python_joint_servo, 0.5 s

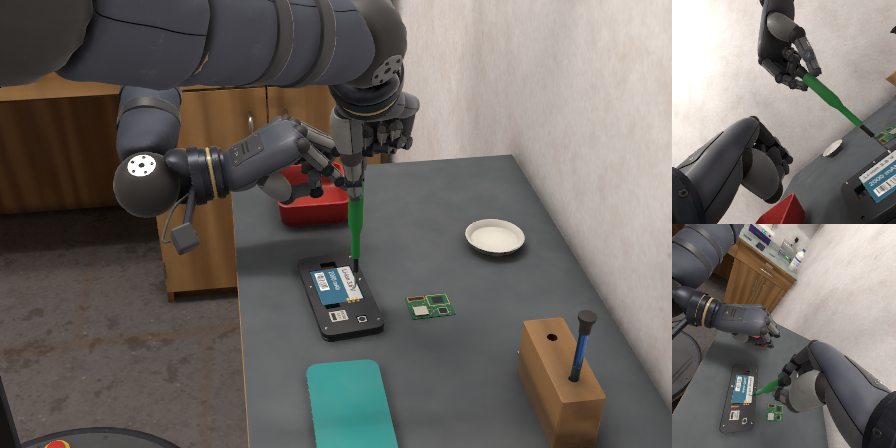R joints 72 45 -100 97 102 -39 -46, 476 -106 1032, -1 2 -100, 9 100 2, 3, tips 16 35 125, 16 60 126, 7 45 62, -10 43 56, -22 42 51. L joints 20 5 -89 72 -70 -98 103, 453 5 963, 78 31 -54, -55 -5 -83, 0, tips 21 -44 80, 18 -46 124, 6 -43 74, -10 -40 66, -22 -39 59. Torso joints 920. Base. Camera 509 -868 1489, -6 83 -56, 100 7 -1
right.servo_j([1.252, 0.779, -1.743, 1.686, 1.778, -0.676, -0.798])
right.gripper.move(0.003)
right.move_thumb(0.016, 0.035, 0.125)
right.move_index(0.016, 0.060, 0.126)
right.move_middle(0.007, 0.045, 0.062)
right.move_ring(-0.010, 0.043, 0.056)
right.move_little(-0.022, 0.042, 0.051)
left.servo_j([0.350, 0.082, -1.545, 1.255, -1.221, -1.704, 1.796])
left.gripper.move(0.000)
left.move_thumb(0.021, -0.044, 0.080)
left.move_index(0.018, -0.046, 0.124)
left.move_middle(0.006, -0.043, 0.074)
left.move_ring(-0.010, -0.040, 0.066)
left.move_little(-0.022, -0.039, 0.059)
torso.move(0.920)
base.move(0.000, 0.000, 0.000)

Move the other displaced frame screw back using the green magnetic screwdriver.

right.servo_j([1.222, 0.721, -1.678, 1.580, 1.907, -0.830, -1.078])
right.gripper.move(0.000)
right.move_thumb(0.016, 0.045, 0.122)
right.move_index(0.017, 0.049, 0.121)
right.move_ring(-0.011, 0.043, 0.056)
left.servo_j([0.349, 0.082, -1.545, 1.256, -1.222, -1.705, 1.795])
left.move_index(0.017, -0.048, 0.125)
